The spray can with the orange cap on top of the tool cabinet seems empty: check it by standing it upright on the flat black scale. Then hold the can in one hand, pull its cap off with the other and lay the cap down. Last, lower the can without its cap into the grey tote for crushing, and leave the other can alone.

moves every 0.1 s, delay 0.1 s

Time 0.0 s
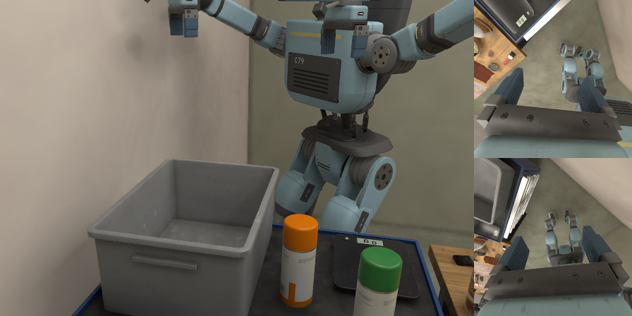C519 R461515560500600500450500587094e464484658 L564523510500600500450500587094e663479494

hold
L501505499
L503512497500501501500
L506524492499502501500
L509536487498503502500
L509545482498504502500
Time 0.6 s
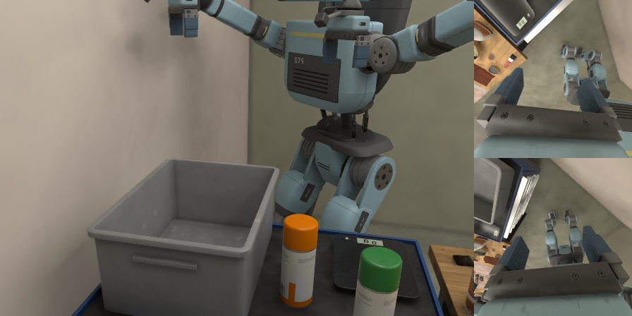C519 R461515560500600500450500587094e464484659 L566531507499600499452500588094e665484492

L507548477498505503500
L503548473498505503500
L499545470497505503500e507548492
L495541466498505502500e502527496
L492537463499504500500e496503497
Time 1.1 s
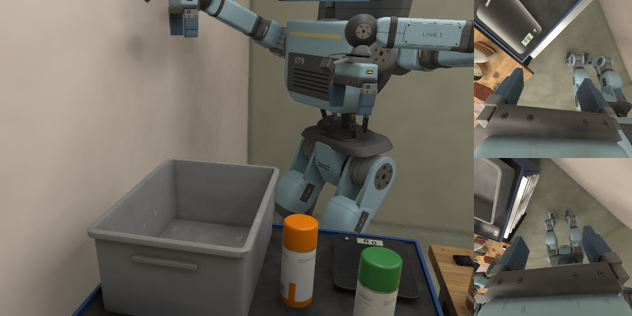C519 R461515559500600500450500587094e464484659 L568556493493600496460501592094e670512485

L490531462499503499500e488477498
L487523464500503499500e479461498
L484517465500502499500e473461497
L480514460500502499500e466470494
L476512455501502499500
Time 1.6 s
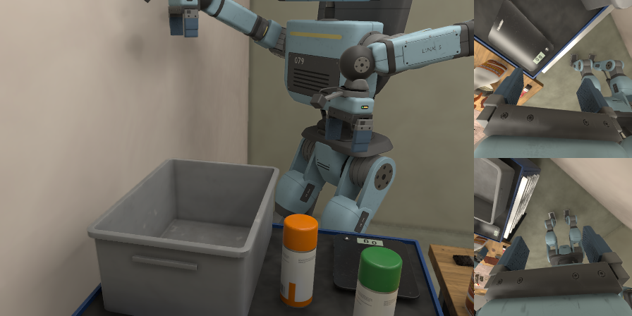C519 R461515560500600500450500587094e464484658 L561571473494600496465501594094e662502483

L473511453501502499500
L471508453500503499500
L470506453500503499500
L470506453500502499500e449492494
L471507453500502499500e448496495
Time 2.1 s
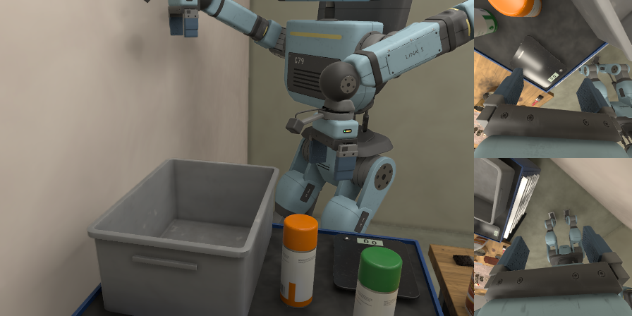C519 R461515560500600500450500587094e464484658 L547576448498600499470501595094e639493479

L470507453501502499500e449506495
L471510455501502499500e451513496
L474514460500502500500
L480514471500502500500
L487511483
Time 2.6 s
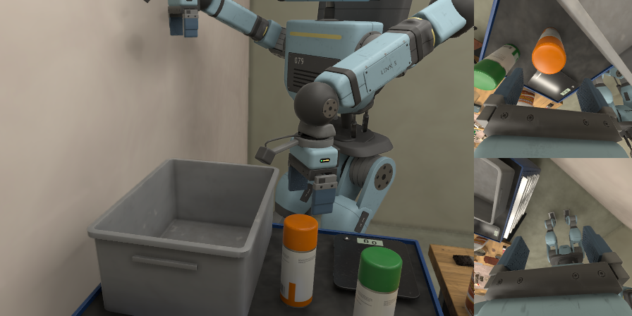C519 R461515559500600500450500587094e464484659 L533582424500600500473500596094e612497476

L493505493
hold
hold
hold
L499507500
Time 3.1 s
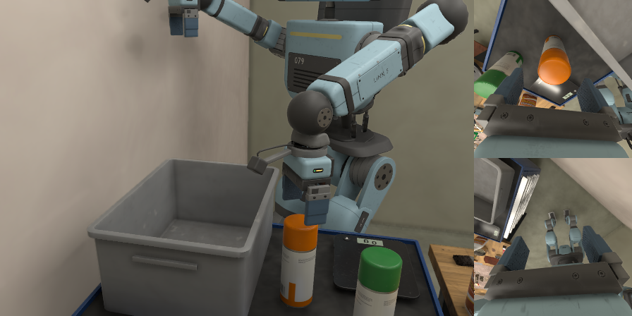C519 R461514560500600500450500587094e464484659 L531584421500600500474500597094e605501476

L499514500
L499522501
R500500500 L499528501e487507500
L499532501e478501504
L498530502e466493509
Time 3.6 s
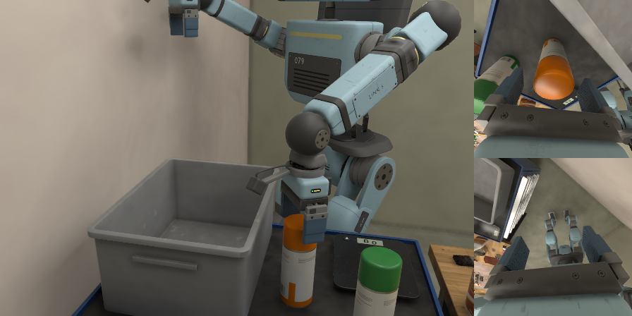C519 R461515560500600500450500587094e464484659 L530595421500600500474500597094e602504475

L499524502e462489513
L499515500e462489515
Le476493510
L501501500
hold
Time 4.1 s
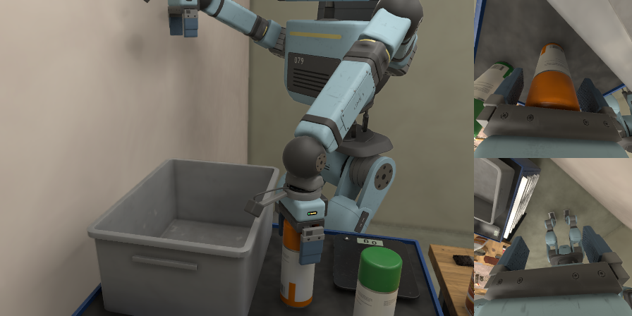C519 R460515560500600500450500587094e464484658 L530605422500600500474500597094e585500481

L501501499500500500494
L499500500
hold
L500500500500500500494
L501500500
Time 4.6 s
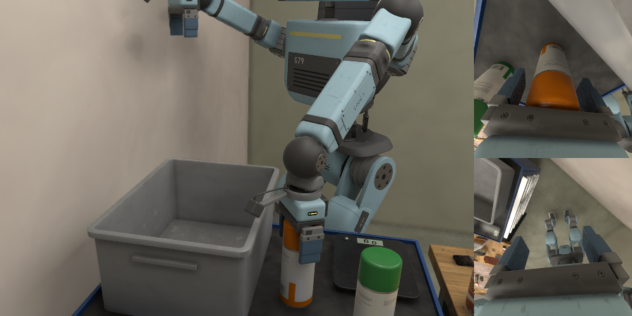C519 R461515560500600500450500587094e464484659 L530605422500600500474500597082e585500481

L501500500500500500494
hold
L499500500500500500494
hold
L500500500500500500494
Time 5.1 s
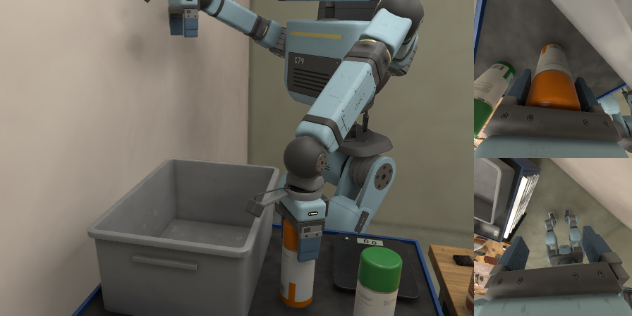C519 R461515560500600500450500587094e464484659 L530605422500600500474500597070e585500481

hold
L500500500500500500494
hold
hold
hold
L501496501
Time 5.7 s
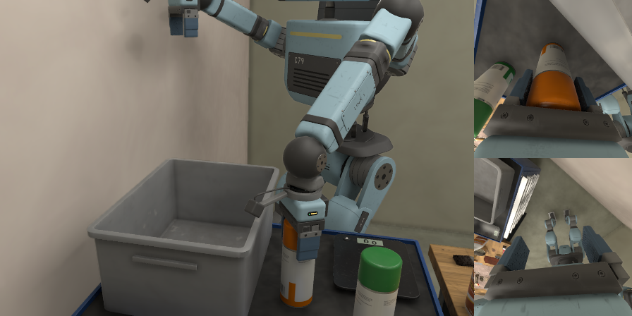C519 R461515560500600500450500587094e464484659 L530605422500600500474500597065e585500481

L502491501e507495499
L502483501e513492498
L503478502e516489498
L502479501500500500500e514491498
L502486501e511496498
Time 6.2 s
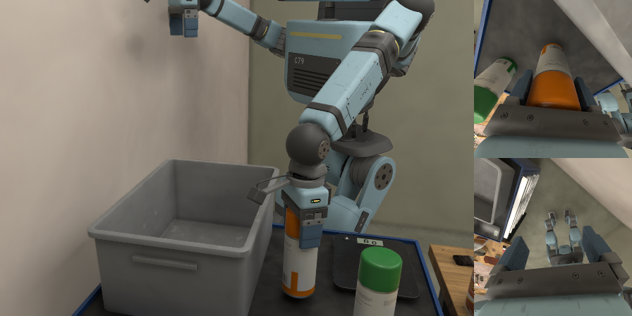C519 R461515560500600500450500587094e464484659 L531598422500600500474500597065e590497481

L500493501
hold
hold
hold
hold
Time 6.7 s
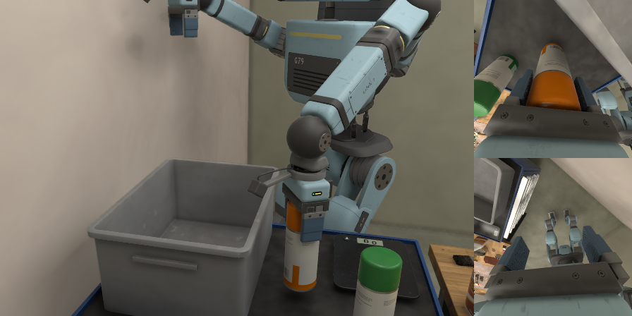C519 R461515559500600500450500587094e464484659 L531596422500600500474500597065e593495480

hold
L506499502500502500500e510500497
L514498506500505500500e524499494
L525497512500509500500e539497492
L535497517500513500500e547493494
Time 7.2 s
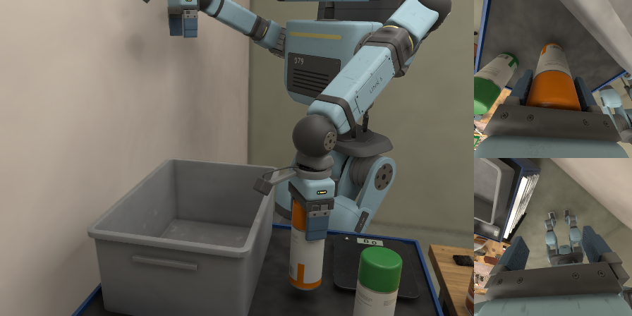C519 R460515559500600500450500587094e464484659 L535595424500600500479500598065e598495479

L542497519500515500500e548489498
L545497521500516500500
L545497521501517500500
L545497521501517500500e551495505
L546497521500516500500e550495508
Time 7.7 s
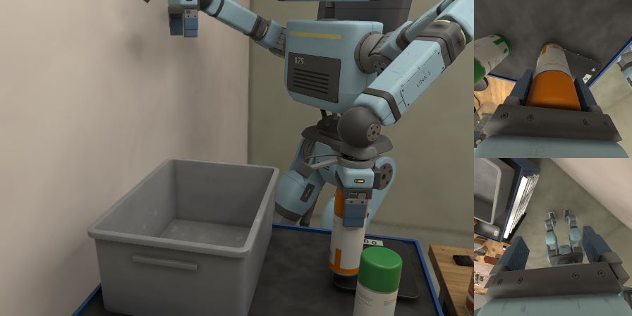C519 R461515560500600500450500587094e464484659 L559594435500600500509500600065e625491478

L544499521500515499500e547498509
L532507516501512499500e532504505
L518515509501507499500
L508516503500503499500
L502512500500501500529
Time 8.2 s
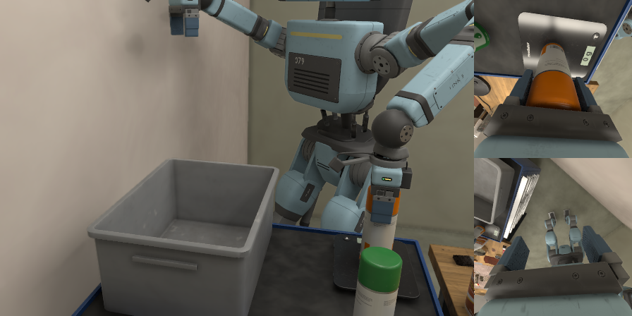C519 R461514560500600500450500587094e464484659 L576598443500600500530500595065e645491481

L500506500
hold
hold
hold
L500500499
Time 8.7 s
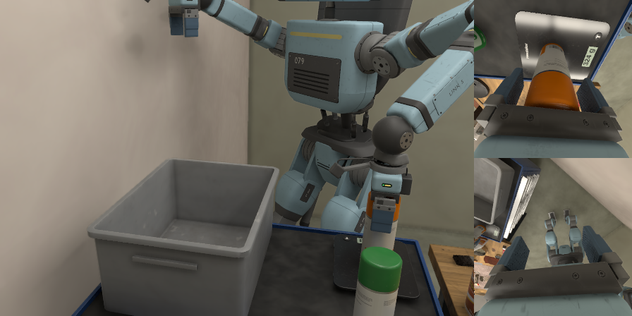C519 R461515560500600500450500587094e464484659 L576601443500600500531500595094e645493480

L500499500
hold
hold
hold
hold
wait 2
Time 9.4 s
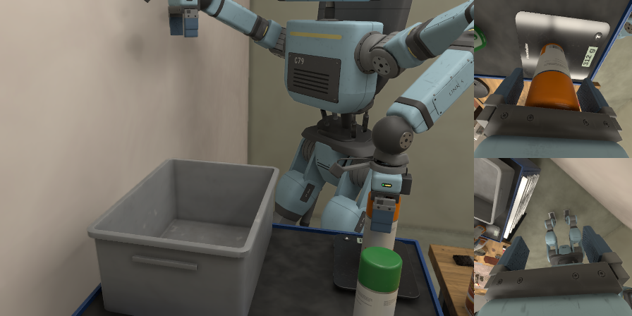C519 R461515560500600500450500587094e464484659 L576600443500600500531500595094e645493480

hold
Re506488501
Re512477502
Re515473502
Re517473501
Re518474500
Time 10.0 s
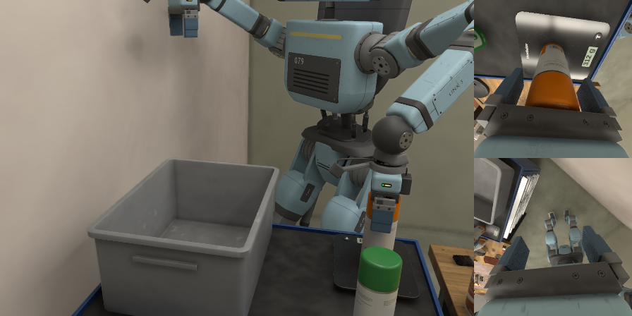C519 R461515560500600500450500587094e468476659 L576600443500600500531500595094e645493480

Re516479499
hold
hold
hold
L500499500500500500494
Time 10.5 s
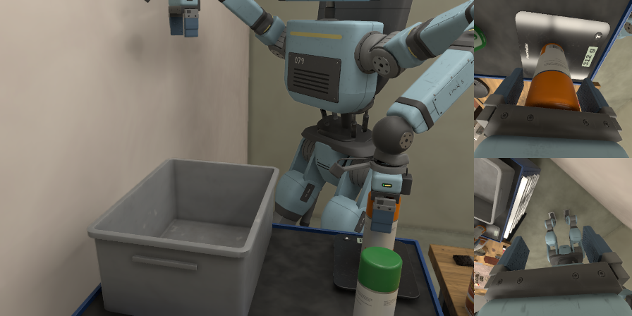C519 R461515560500600500450500587094e474468659 L576600443500600500531500595094e645493480

hold
hold
L500500500500500500494
hold
L500500500500500500494
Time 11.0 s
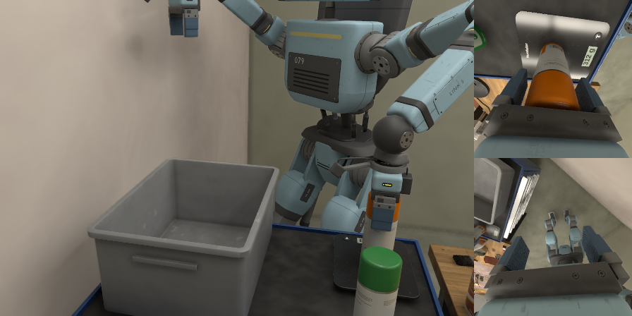C519 R461515560500600500450500587094e474468659 L576600443500600500531500595082e646493480

hold
L500500500500500500494
hold
L500500500500500500494
hold
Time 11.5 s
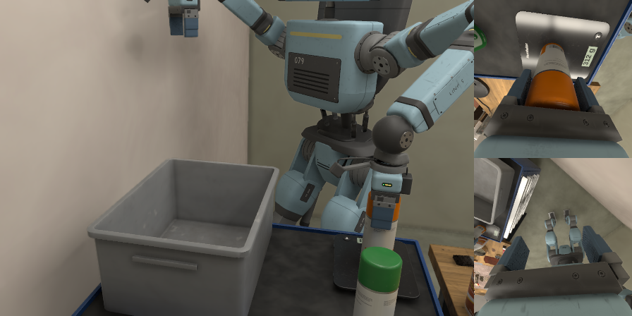C519 R461515560500600500450500587094e474468659 L576600443500600500531500595070e646493480

L500500500500500500494
hold
L500500500500500500494
hold
L500497501
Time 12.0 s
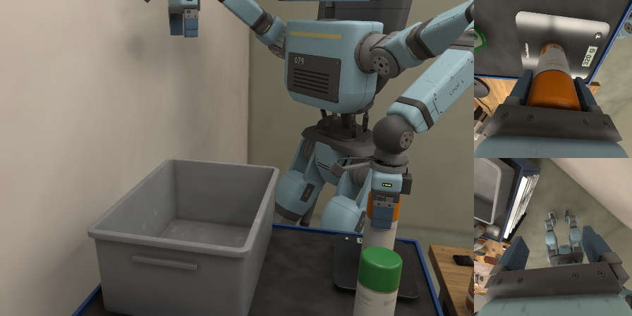C519 R461515560500600500450500587094e474468659 L576600443500600500531500595065e646493480

L500493501
L499486502
L498479503e503487506
L498478503
L498483502
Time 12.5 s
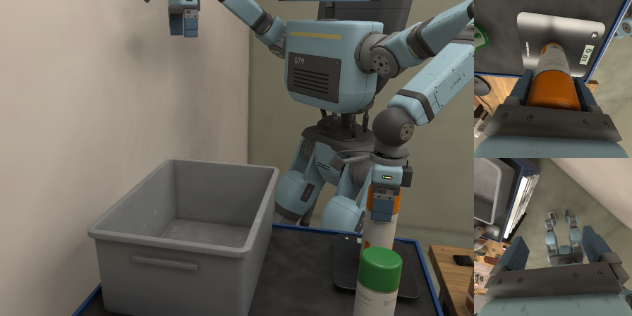C519 R461515559500600500450500587094e474468659 L575595444500600501531500595065e647490482

L499491501
hold
hold
hold
hold
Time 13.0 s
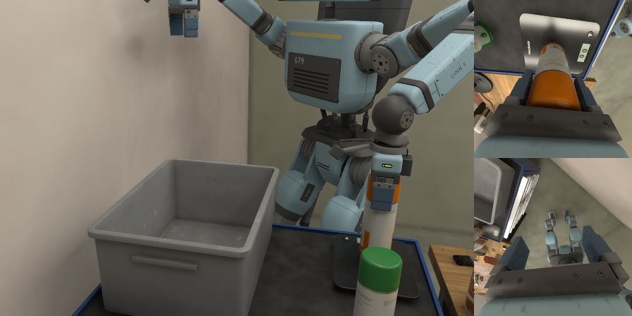C519 R461515559500600500450500587094e474468659 L575591444500600500531500595065e648488483

hold
R505503499499498501500 L504498505501498501500
R512508496498495501500 L508498510503496502500
R522514493496491502500e501498501 L512497517506492503500
R531520490494487503500e501498501 L516496523509489504500
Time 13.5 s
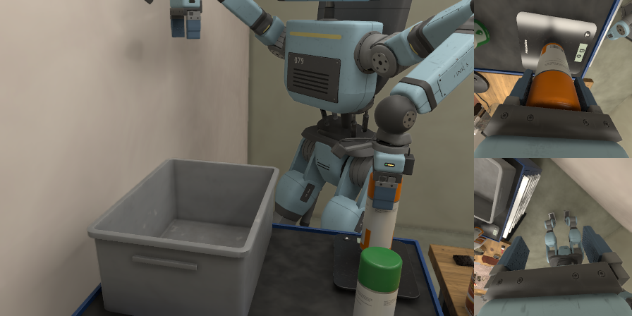C519 R463516559499600499447501585094e474468659 L577591446498600503528498596065e651488484

R536524488492485504500e500500499 L515495527511488505500
R538525487492484504500e500502497 L511495526513487505500
R538525487492483504500e501503495 L506496524514488505500
R537526487492484504500 L502497524515490506500
R538526487493484504500 L498495527516492506500
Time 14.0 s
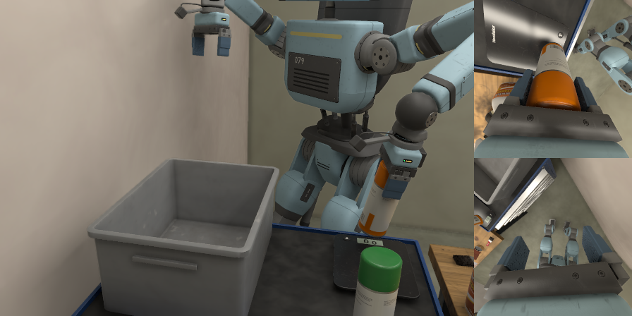C519 R482529552494599484425506566094e474468658 L583589460487597522507478597065e663489488

R539525487493484504500 L493493530516494505500e510507502
R538524487492484504500 L487491530517495505500e507511499
R538525488492483504500 L480489529518497505500e505518495
R538525487492483504500 L472485529518500505500e501527491
R536524487493485503500 L468481528517503505500e498535488
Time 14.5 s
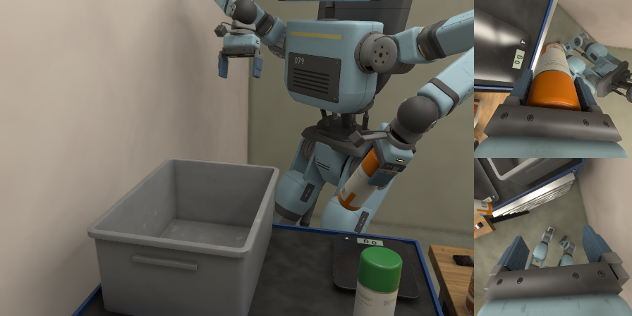C519 R503543545494595468408507538094e476471651 L578585476473583549500449586065e668495488

R527518491495489502500 L473483521513504503500
R519512495496492502500 L481487513508503502500
R514509496497494501500 L485489509505503502500
R514508496497494501500 L486489508505503502500e498530494
R513509496497494501500 L487490507506502501500e490507494
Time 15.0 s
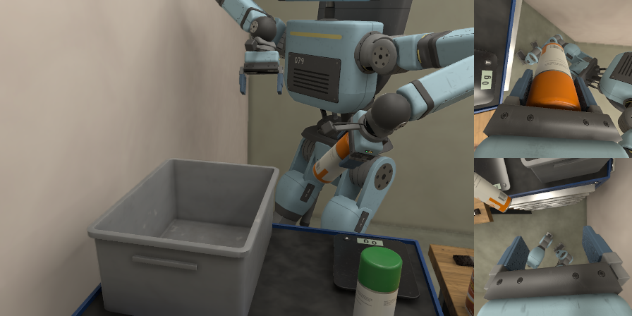C519 R517553540497591459402505518094e479474643 L565577486473570567508433573065e668513483

R514510495497494502500 L485489508506503501500e482483494
R516510495497493502500 L481486510505504501500e476480493
R517510495496493502500 L479483510505505501500
R518511495496493502500 L479482510506506502500
R517511495497493501500e508501490 L475479511506507502500e467482493
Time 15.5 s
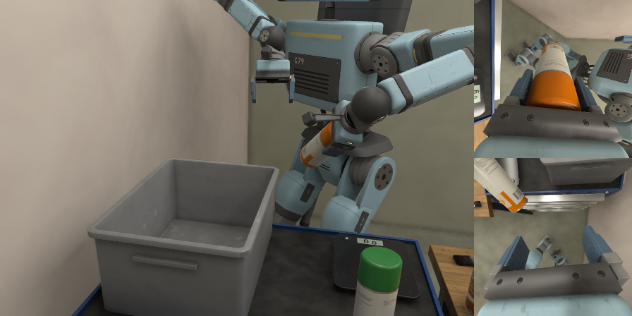C519 R526558537499588453400502505094e482476638 L555570491477562575514426566065e657508480

R514509495497494501500e507501491 L468472513506510501500e462488492
R509506497498496501500 L464466517506513501500e457489492
R503503500 L465466521506514501500e459493494
L472471527504511501500e470501495
R501499501 L483481533e485504497
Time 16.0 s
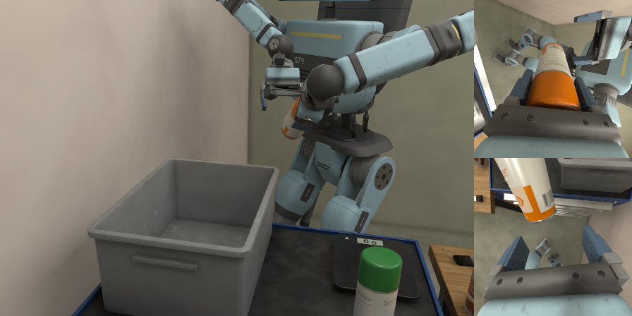C519 R532562535502586449400500496094e485477635 L538555499493553585528420553065e636500476

L492489536501501501500e496501499
L498494538e499500500
L499497534
R499500500 L499498526
L500498515
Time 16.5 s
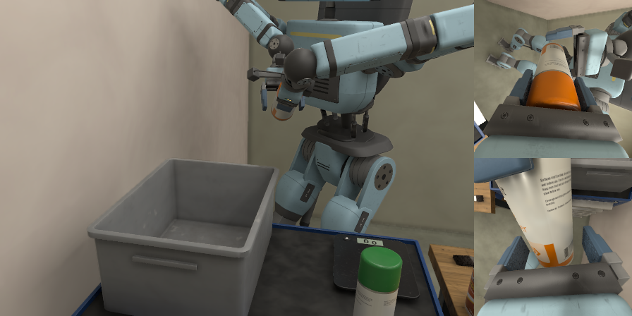C519 R532562535502586449400500496094e485477635 L533549518497552586531419550065e631501475

L501499506
hold
L500499499501500500500
R500500500500500500494
hold
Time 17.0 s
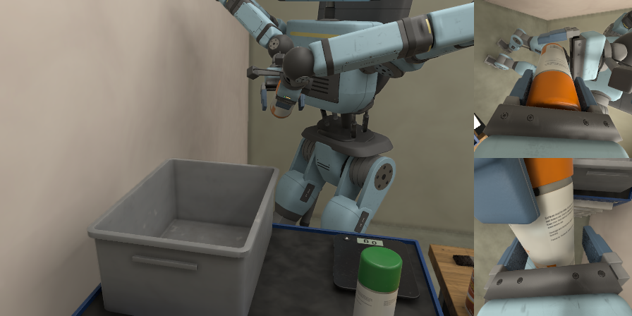C519 R532562535502586449400500496094e485477635 L533549522497551586531419550065e631500475

hold
R500500500500500500494 L501500500501500500500
hold
R500500501500500500494
hold
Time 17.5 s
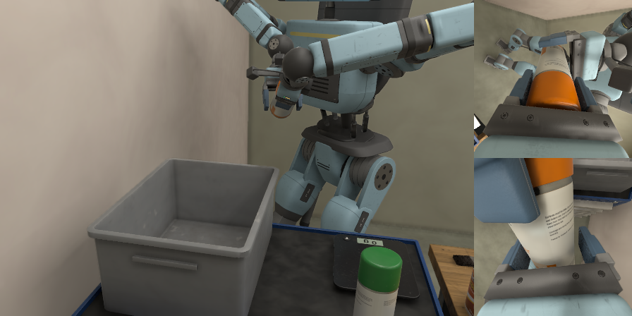C519 R532562535502586449400500496082e485477635 L533549522497551586531419549065e631500475

R500500500500500500494
hold
R500500500500500500494
hold
R499499500500500500494
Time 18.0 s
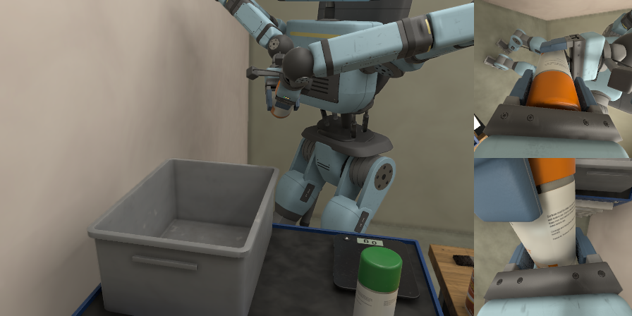C519 R532562535502586449400500496065e485477634 L533549522496551586531419550065e631500475

hold
R500500500500500500494
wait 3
L501499500500500500517
L501498499
L501497496
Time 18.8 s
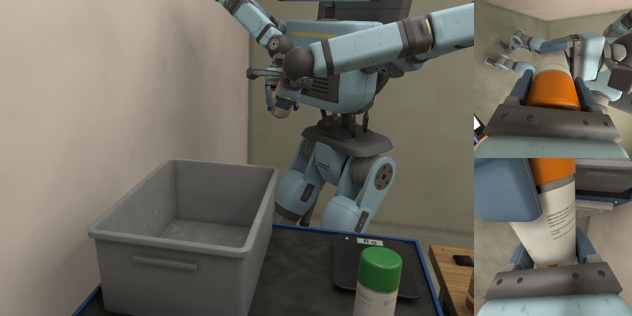C519 R532562535502586449400500496065e485477634 L533549522496551586531419550065e631500475

L500496493
L500495493
L500496494
R500498501 L500498496
hold
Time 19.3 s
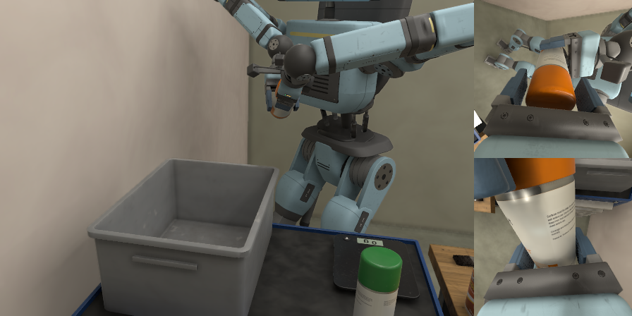C519 R532563535502586450400500496065e485477634 L533547519496551586531419550082e632500475

hold
L500500501500500500494
hold
hold
L501500500500500500494
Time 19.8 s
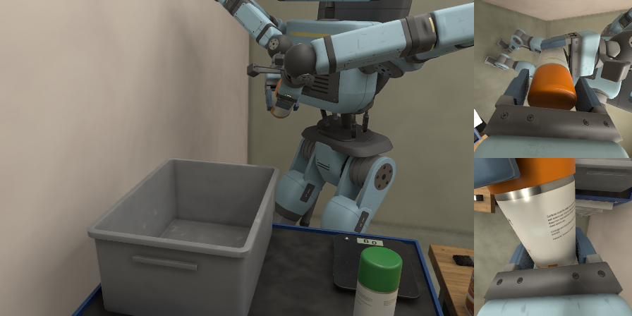C519 R532562535502586450400500496065e485477635 L533547519496551586531419550076e632500475

hold
L500500500500500500494
hold
L500499500500500500494
hold
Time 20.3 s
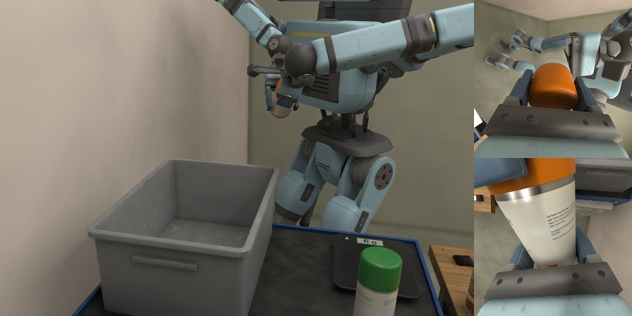C519 R532562535502586449400500496065e485477635 L533547519496551586531419550065e632500475

L500499500500500500494
hold
L500498497
L500496493
L501492488e503505499
L501490485
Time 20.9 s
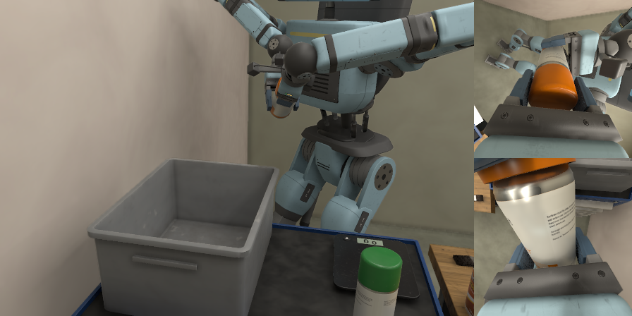C519 R532562535502586449400500496065e485477634 L533546517496551586531419550065e632500475

L501489481
L501487479
L501489483
L501493489
L500497495
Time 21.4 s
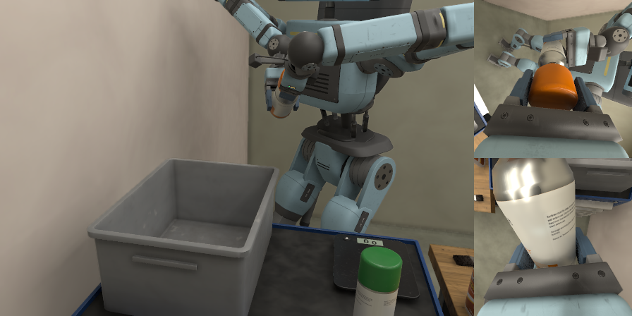C519 R532562535502586450400500496065e485477635 L533540507496551586531419550065e634501475

hold
hold
hold
R500501500 L501502500e500505499
R500506500e501506500 L501507500e500511499
R500514500e501513501 L500515500e500516500
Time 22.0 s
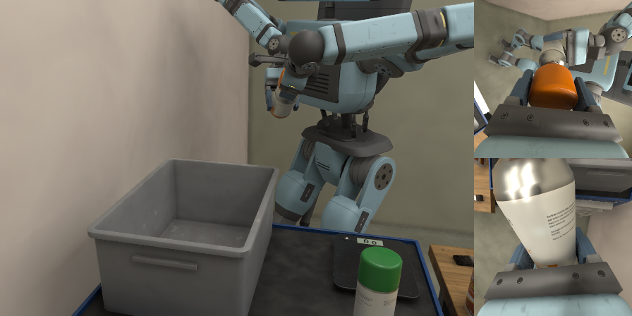C519 R532563535502586449400500496065e485477634 L533540506496551586531419550065e634501475

R500520500e501520500 L500521500e499520500
R500525500e500523499 L500525500e499522500
R500525500e500523499 L500526500e499522499
R501521501e500521500 L500523500e499522500
R501519501e500520501 L500520500e499521500
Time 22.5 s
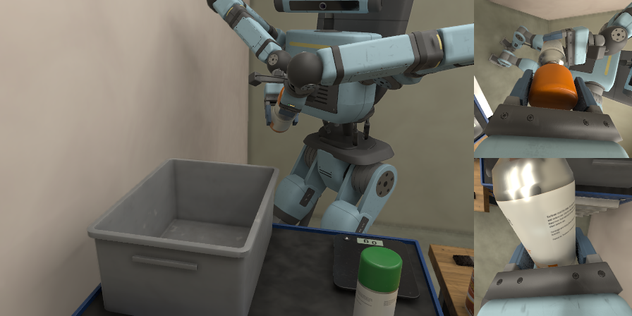C519 R532575535502586450400500496065e485488634 L533552506496551586531419550065e634512475

R500519500e500520501 L500520501e499521500
R500520500e500521500 L500521501e500521500
R500520500e500520500 L500521500e500521500
R500518500e500519501 L500519500e500520500
R500513501e499517503 L500513500e500519500
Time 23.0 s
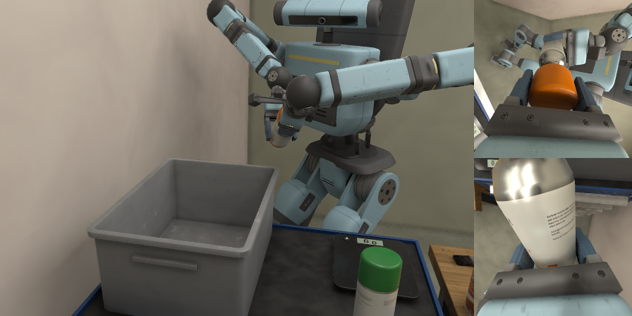C519 R532586535502586450400500496065e485499634 L533563506496551586531419550065e634524475

R500506501e499510503 L500506500e500511500
Re500502501
hold
hold
hold
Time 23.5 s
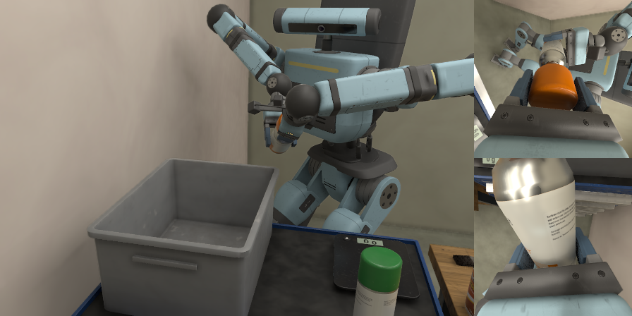C519 R532590535502586449400500496065e485504634 L533567506496551586531419550065e634529475

L501500494498500499500
L503500487494500499500
L505501478489499499500
L505503470485499499500
L506507466483499499500
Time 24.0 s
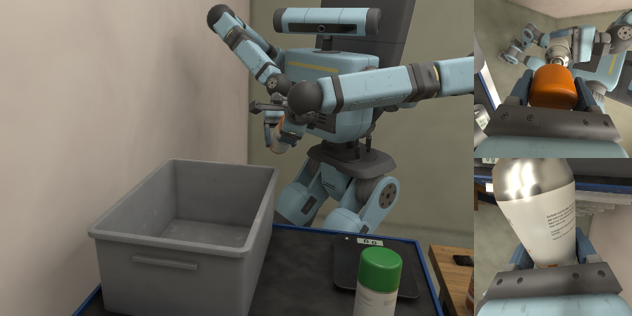C519 R532590535502586450400500496065e485504634 L534567500496559581529423557065e635527476

R500499500 L506512467482499498500
L506517469481498498500
L505521472480498498500
L505526475481499498500
L504531477481499498500
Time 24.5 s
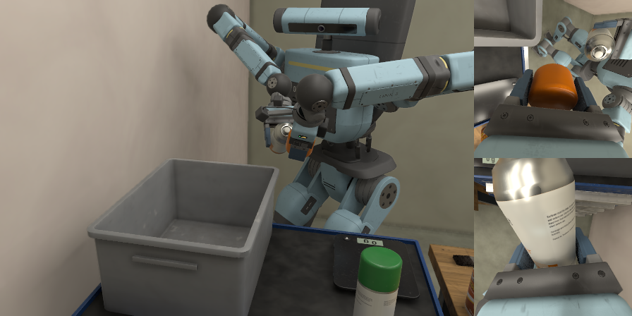C519 R532590535502586450400500496065e485504634 L538575483497583556525446580065e637525477

L504537479481499499500
L504542481482499499500
L504546482482498498500e498506498
L504547483481498498500
L504542485481498499500
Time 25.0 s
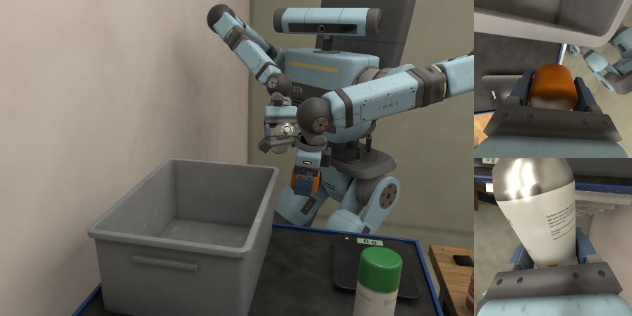C519 R532590535502586450400500496065e485504634 L540596471499597524522476595065e636526476

L503538488483499499500
L502542492489499499500
L501548497
L500545499499500500500
L500537499e480500499
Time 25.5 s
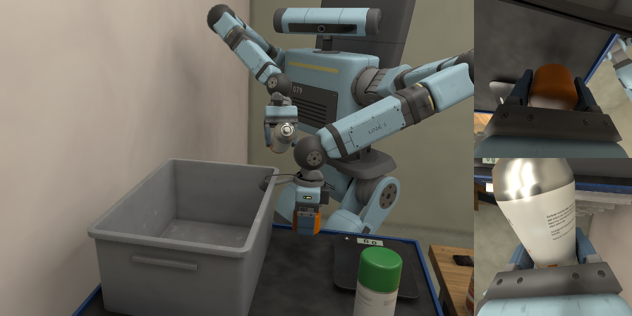C519 R532590535502586449400500496065e485504634 L541620466501600500520500598065e629528475

L500525500e483497500
L500514501
L501507501
hold
hold
